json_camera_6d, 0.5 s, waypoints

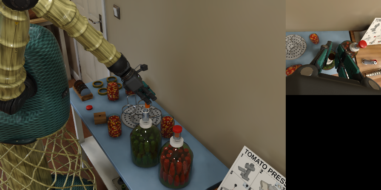R 29 9 1380, 59 61 52, 16 55 -82, 20. Camera 1911, -2 -83 -56
{"arm": {"position": [0.029, 0.009, 1.380], "rotation": [0.789, -0.571, -0.226, 0.161, 0.547, -0.821], "gripper": 0.020}}

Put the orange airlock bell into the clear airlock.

{"arm": {"position": [0.020, 0.010, 1.382], "rotation": [0.789, -0.576, -0.214, 0.177, 0.547, -0.818], "gripper": 0.000}}
